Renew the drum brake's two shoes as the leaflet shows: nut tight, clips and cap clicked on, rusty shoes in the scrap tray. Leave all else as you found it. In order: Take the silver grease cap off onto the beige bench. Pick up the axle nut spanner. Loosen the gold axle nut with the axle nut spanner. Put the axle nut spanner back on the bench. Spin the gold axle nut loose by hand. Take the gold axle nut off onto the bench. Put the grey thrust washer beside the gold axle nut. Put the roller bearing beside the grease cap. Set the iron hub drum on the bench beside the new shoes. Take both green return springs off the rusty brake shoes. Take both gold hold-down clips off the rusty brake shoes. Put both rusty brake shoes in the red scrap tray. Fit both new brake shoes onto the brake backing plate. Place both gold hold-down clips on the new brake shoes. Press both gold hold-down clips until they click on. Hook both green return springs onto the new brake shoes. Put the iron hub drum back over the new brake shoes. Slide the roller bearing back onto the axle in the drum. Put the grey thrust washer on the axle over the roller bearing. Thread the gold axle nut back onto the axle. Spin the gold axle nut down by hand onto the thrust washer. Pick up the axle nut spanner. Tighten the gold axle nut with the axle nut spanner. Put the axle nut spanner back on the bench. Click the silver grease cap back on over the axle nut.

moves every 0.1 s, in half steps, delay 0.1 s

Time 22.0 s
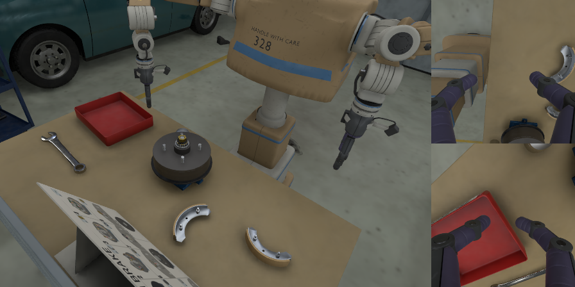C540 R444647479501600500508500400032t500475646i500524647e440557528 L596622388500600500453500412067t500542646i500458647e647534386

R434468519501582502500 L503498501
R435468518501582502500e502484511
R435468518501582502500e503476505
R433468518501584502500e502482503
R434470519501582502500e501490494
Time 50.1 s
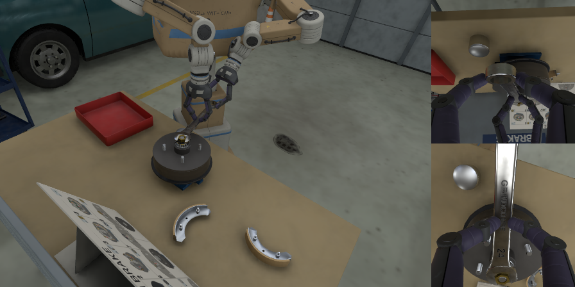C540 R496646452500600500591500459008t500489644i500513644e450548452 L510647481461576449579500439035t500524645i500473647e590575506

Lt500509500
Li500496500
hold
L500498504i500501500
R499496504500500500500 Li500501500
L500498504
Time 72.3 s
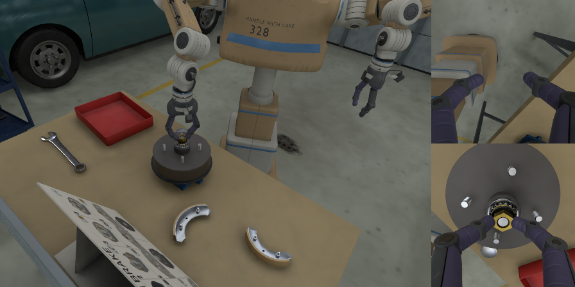C540 R485645425500600500404500472021t500481646i500519647e472550474 L635622451500600500495500400050t500534645i500467646e680534473

Rt500493499i500506499
Rt500494500i500506500
Rt500497500i500504500
Ri500501500
R499498504500524500500
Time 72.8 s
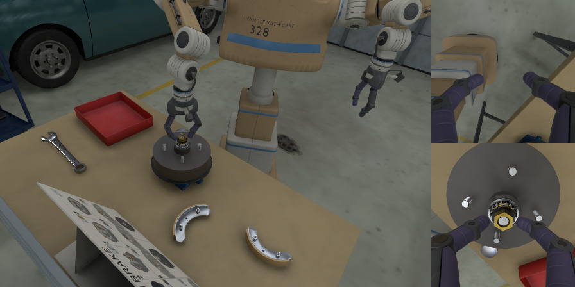C540 R485645425500600500404500472034t500474646i500525647e472550474 L635622451500600500495500400050t500534645i500467646e680534473

R499498504498568500500
R499498504498602500500
R499498504500612498500
R499498504500612498500
R499498504500614500500
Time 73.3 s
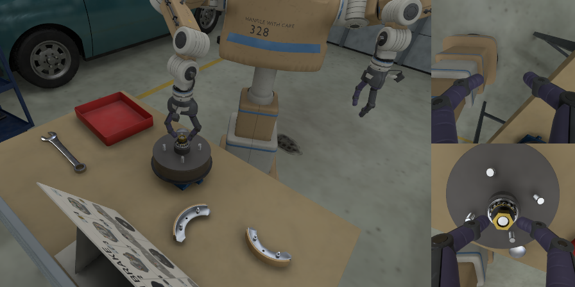C540 R485645425500600500405500531034t500474646i500525647e471554474 L634622451500600500495500400050t500534645i500467646e680534473

R501498504500612500500
R500498502500612500500e505512495
R501498504500612500500e510500497
R501496504500614500500
R499498504500612500500e506506497
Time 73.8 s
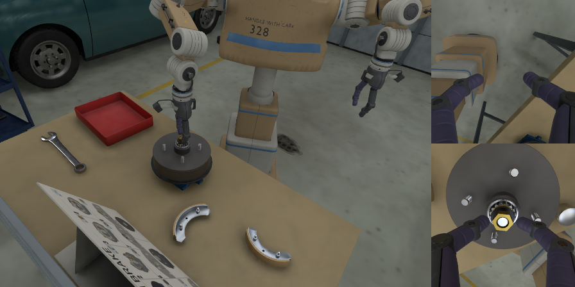C540 R485645425500600500476500597034t500474646i500525647e470557474 L634622451500600500495500400050t500534645i500467646e680534473

R499498504500614500500e508498497
R500496502500612500500
R501496504500612500500e508502497
R499500504500614500500e508498497
R499498504500614500500
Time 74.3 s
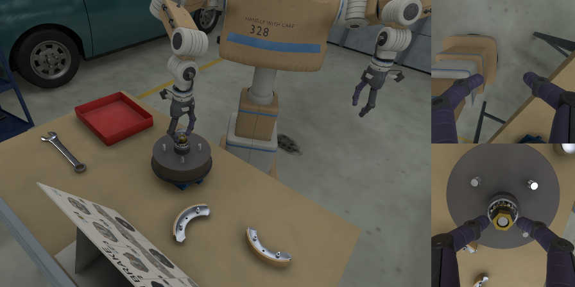C540 R485645425500600500576500565034t500474646i500525647e470557474 L634622451500600500495500400050t500534645i500467646e680534473

R499498504500612500500e510506497
R499498504500614500500e508500497
R501496504500612500500
R501496504500614498500e502502498
R499498504500612500500e501500496
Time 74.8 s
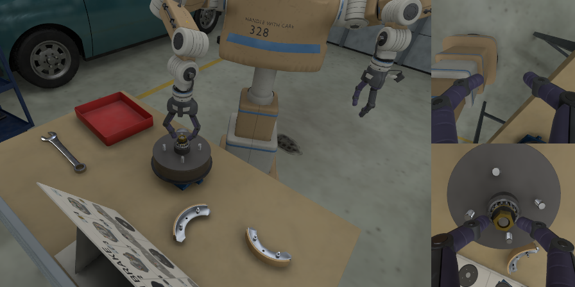C540 R485645425500600500598500481034t500474646i500525647e470557474 L634622451500600500495500400050t500534645i500467646e680534473

R498498502500614500500e503498496
R501500504500616500500
R499496504500614500500e504504497
R499496504500612500500e504498497
R499496504500612500500e506498497
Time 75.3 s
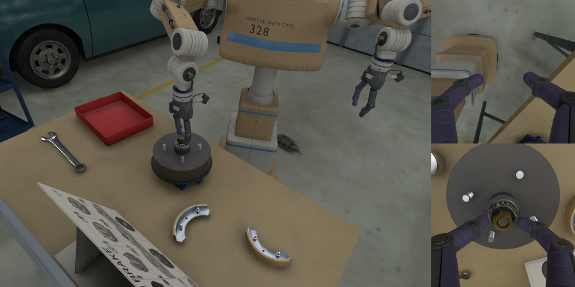C540 R485645425500600500536500407034t500474646i500525647e470557474 L634622451500600500495500400050t500534645i500467646e680534473

R501498504500590500500
R501498504500548500500
hold
R499498504
hold
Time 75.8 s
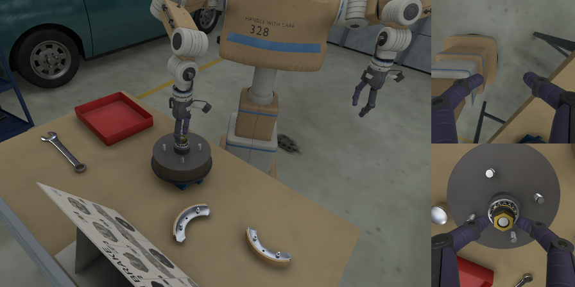C540 R485645425500600500476500403034t500474646i500525647e470558474 L634622451500600500495500400050t500534645i500467646e680534473

hold
hold
R501498504
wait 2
Rt500505500i500495500
R499498504498502500500
R499500504498504500500t500505500i500495500
R499500504500504500500t500505500i500495500
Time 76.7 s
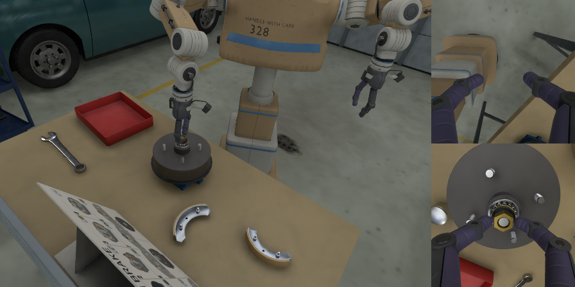C540 R485645425500600500476500403026t500479646i500521647e470558474 L635622451500600500495500400050t500534645i500467646e680534473

R501500504500504500500t500505500i500495500
R501500504500496500500t500505500i500500499
R501500504500456500500t500504498i500493497
R500498502500414500500t500509496i500484494
R498496502500390500500t500513494i500477491
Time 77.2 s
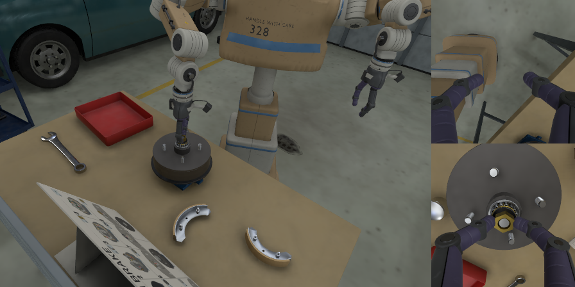C540 R485646425500600500502500400019t500483646i500519646e470557474 L634622451500600500495500400050t500534645i500467646e680534473

R499496504500384500500i500479492e512476498
R499496504500384500500t500514494
R501496504500388500500e508488499
R501496504500386500500e506502497
R501496504500386500500
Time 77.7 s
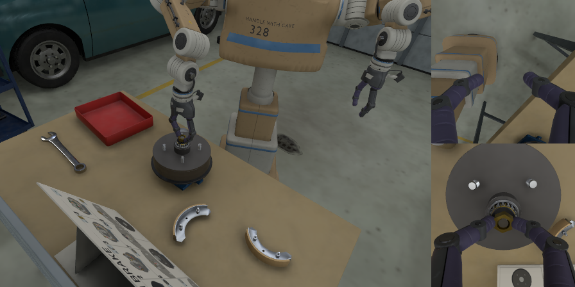C540 R485646425500600500586500449018t500483646i500518646e471553474 L634622451500600500495500400050t500534645i500467646e680534473

R501496504500384500500e508500497
R501496504500386500500e508504497
R501496504500388500500e506506497
R501496504500388500500
R501496504500386500500e506502497
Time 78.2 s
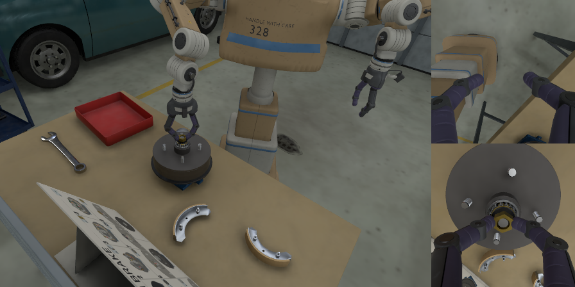C540 R485646425500600500593500536018t500482646i500517646e471553474 L634622451500600500495500400050t500534645i500467646e680534473

R501496504500382500500e504504497
R501496504500388500500e504506497
R501496504500384500500e506502497
R501496504500386500500e506502497
R501496504500386500500e506502497
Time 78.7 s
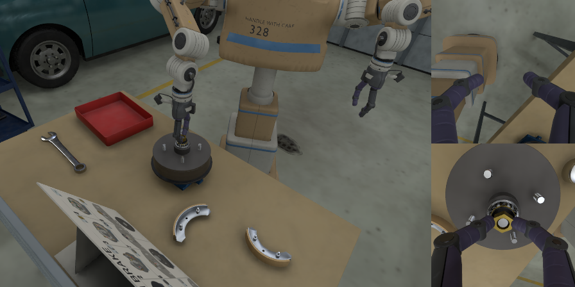C540 R485645425500600500517500599018t500482646i500517646e471553474 L634622451500600500495500400050t500534645i500467646e680534473

R501496506500386500500e504506497
R501496506500386500500
R501496506500386500500e506502497
R501496506500386500500e504506497
R501496506500384500500e504508497
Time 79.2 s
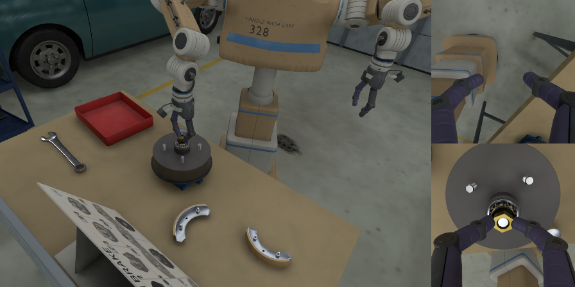C540 R485645425500600500419500559018t500482646i500517646e471553474 L634622451500600500495500400050t500534645i500467646e680534473

R501496506500384500500
R501496506500384500500
R501496504500394500500
R499496504500430500500
hold
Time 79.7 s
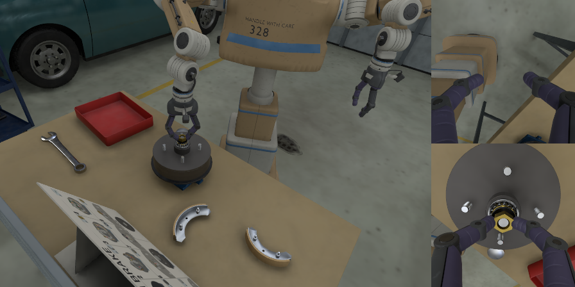C540 R485645425500600500403500476018t500483646i500518646e472550474 L634622451500600500495500400050t500534645i500467646e680534473

R499496506500496500500
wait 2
Rt500510496i500485494
Rt500504499i500495499
Rt500499500i500501500
R499496504t500497500i500503500
Rt500495500i500504500
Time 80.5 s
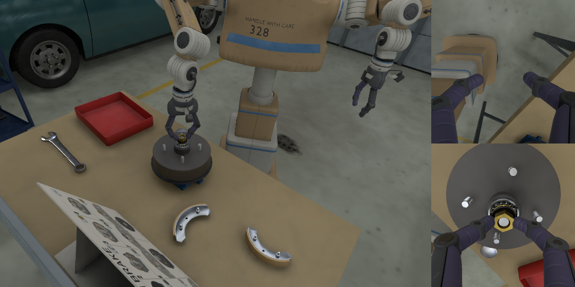C540 R485645425500600500404500471022t500481646i500520647e473549474 L635622451500600500495500400050t500534645i500467646e680534473

Rt500493500i500505500
Rt500495500
hold
R499498504500508500500
R501498504500544500500
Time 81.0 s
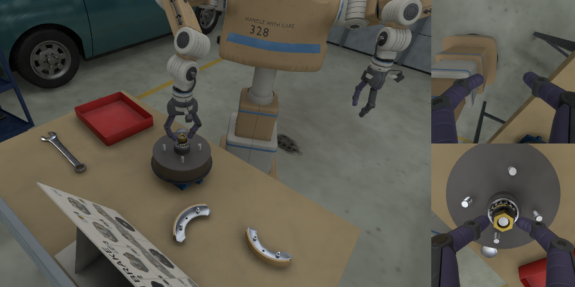C540 R485645425500600500404500472034t500474646i500525647e473549474 L634622451500600500495500400050t500534645i500467646e680534473

R501498504498586500500
R499498504498608500500
R496498503500614500500
R498498502500614500500
R501498504500614500500
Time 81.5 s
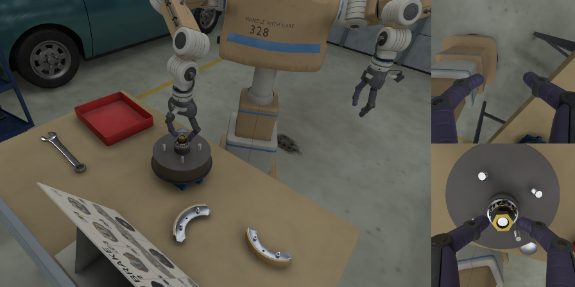C540 R485645425500600500418500557034t500474646i500525647e471554474 L634622451500600500495500400050t500534645i500467646e680534473

R501496504500614500500
R499496504500612500500
R499498504500612500500e506502497
R499498504500614500500
R501496504500612500500e508500497
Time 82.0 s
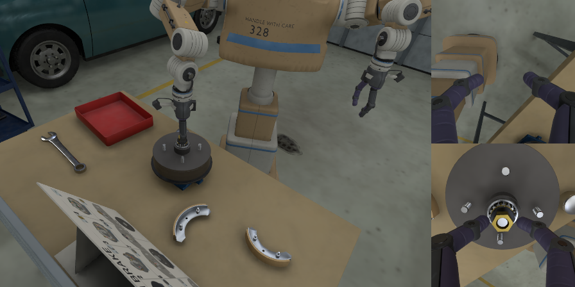C540 R485645425500600500495500600034t500474646i500525647e470557474 L634622451500600500495500400050t500534645i500467646e680534473

R501498506500614500500e506502497
R501498504498616500500e508496499
R499498504500614500500
R498498502500612500500e505504495
R499498504500614500500e506500497
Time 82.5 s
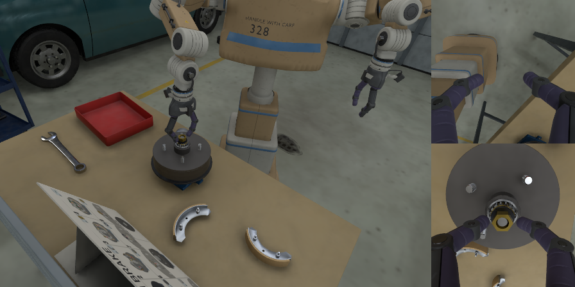C540 R485645425500600500582500558034t500474646i500525647e470557474 L634622451500600500495500400050t500534645i500467646e680533473

R501496504500612500500
R501496504500612500500e508502497
R499498504500616500500e508502497
R499498504500612500500e508502497
R499498504500614500500e501504496
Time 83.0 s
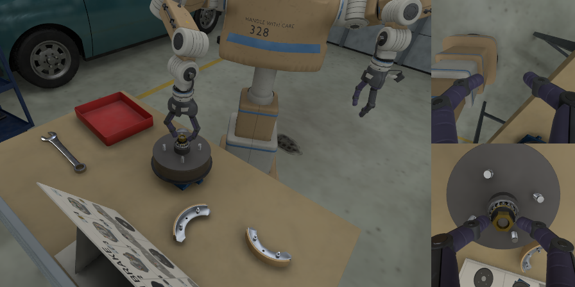C540 R485645425500600500593500462034t500474646i500525647e470557474 L635622451500600500495500400050t500534645i500467646e680534473

R501498504500616500500e503502496
R501498504498614500500
R501498504498614500500e506504499
R499498504500614498500e506500499
R498496502500606498500e506498497
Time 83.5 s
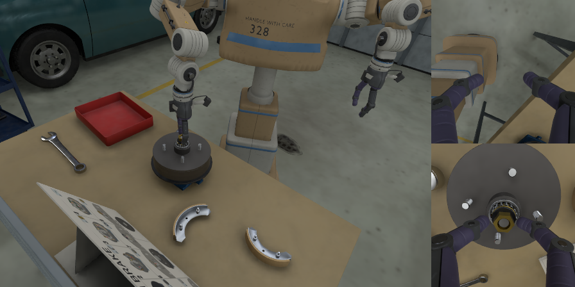C540 R485645425500600500508500400034t500474646i500525647e470557474 L634622451500600500495500400050t500534645i500467646e680534473

R499496504500570500500
hold
R501500504500504500500
hold
hold
R501496504500502500500t500504500i500495500
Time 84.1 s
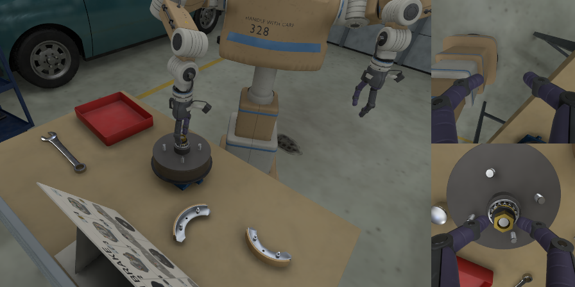C540 R485645425500600500477500403034t500474646i500525647e470557474 L634622451500600500495500400050t500534645i500467646e680533473

R499496504500504500500
R499498504500506500500t500504500i500495500
R499500504500508500500t500504500i500495500
R501500504500508500500t500504500i500495500
R501498504498498500500t500504500i500499500
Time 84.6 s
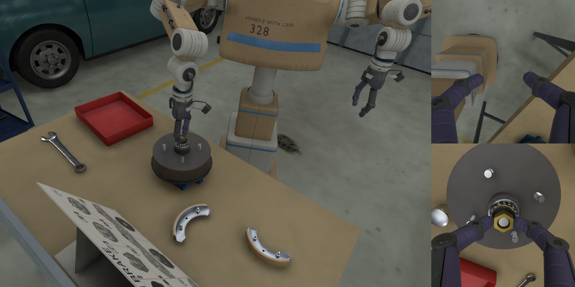C540 R485645425500600500472500404023t500480646i500519647e470558474 L634622451500600500495500400050t500534645i500467646e680533473

R499498504498458500500t500499500i500498499
R499498504500414500500t500504498i500490496
R501498504500392500500t500510496i500482493
R501496504500386500500t500514495i500477491e514478498
R501496504500386500500i500479491
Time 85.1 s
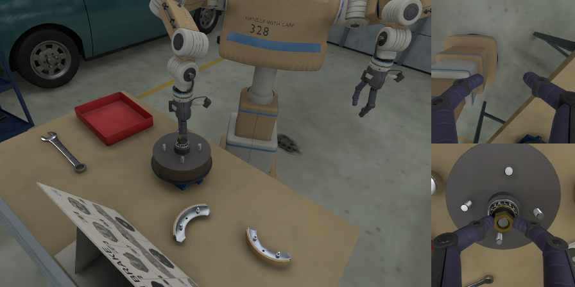C540 R485646425500600499529500404019t500482645i500518646e470556474 L634622451500600500495500400050t500534645i500467646e680533473

R501496506500382500500
R501496506500386500500e508500497
R501496504502386500500e507508495
R501496504502386500500t500513495
R501496506500384500500e508502497
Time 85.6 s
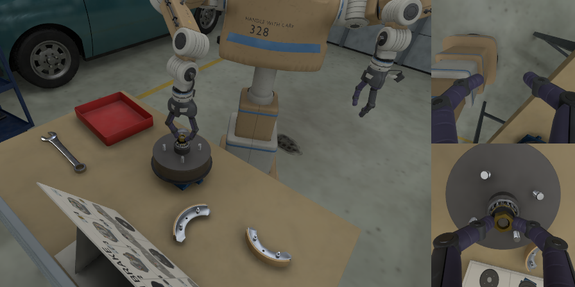C540 R485645425500600500597500475019t500482646i500517646e471553474 L634622451500600500495500400050t500534645i500467646e680534473

R501496506500384500500e504508497
R499496506500384500500
R499496506500388500500e506504497
R501496506500388500500
R499496504500386500500e502508498
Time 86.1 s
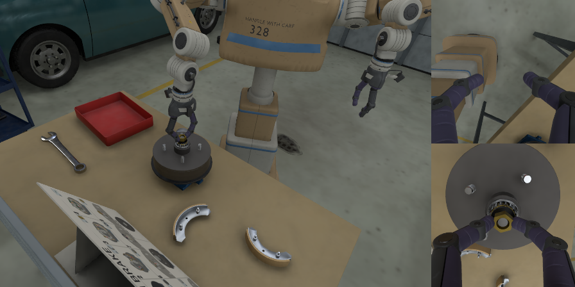C540 R485645425500600500572500570019t500482646i500517646e471552474 L635622451500600500495500400050t500534645i500467646e680534473

R499496504500384500500
R499496504500386500500e506504497
R499496504500384500500e506502497
R499496504500384500500e504504497
R499496504500384500500
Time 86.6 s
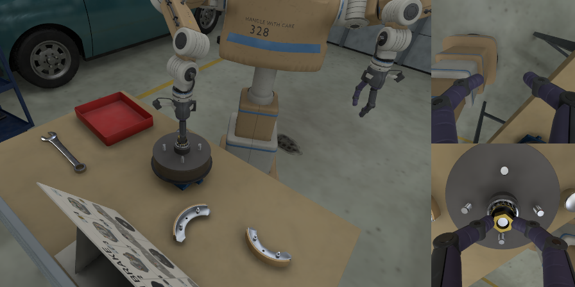C540 R485645425500600500468500595019t500482646i500517646e471552474 L634622451500600500495500400050t500534645i500467646e680534473

R501496504500384500500e506502497
R501496504500384500500e504508497
R499496504500388500500
R501496504500386500500e506502497
R501496504500384500500e504504497
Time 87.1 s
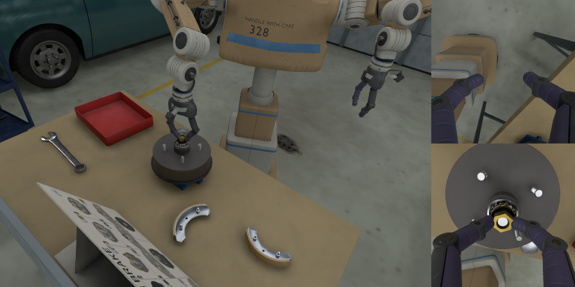C540 R485645425500600500403500522019t500482646i500517646e472552474 L634622451500600500495500400050t500534645i500467646e680534473

R501496504500392500500
R501496504500432500500
R501496504500472500500
hold
hold
